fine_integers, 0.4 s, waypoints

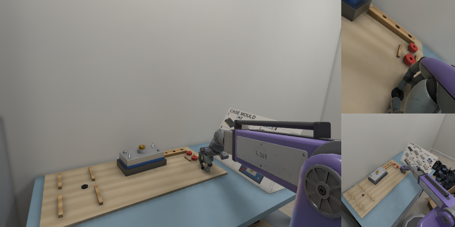R 690 -88 10, 0 0 -100, 100 4 0, 2, tips 18 31 105, 18 62 104, 7 32 76, -8 29 68, -17 31 60. Base. Camera -63 308 473, 94 -27 -23, -27 -96 4
68979,-8782,979,21760,22640,71,159,1785,3077,10461,1833,6246,10419,651,3227,7623,-786,2911,6823,-1696,3088,6032,0,0,0

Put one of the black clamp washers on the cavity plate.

69034,-8830,2156,21767,22644,54,0,1884,3879,9959,2033,5346,10019,653,3247,7219,-786,2911,6423,-1596,3088,5832,-1,-4,0
